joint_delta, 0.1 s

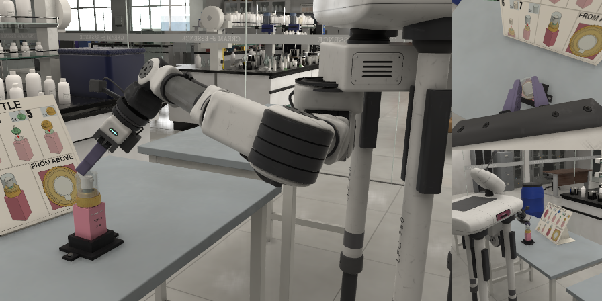R joints -74 97 73 135 -70 -76 117, 711 28 171, 67 -2 -74, -3 -100 -1, 21. Torso joints 596. Base. Camera 469 915 428, -3 -97 -25, -100 3 0

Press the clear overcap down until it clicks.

R507494526494505501502499 T498
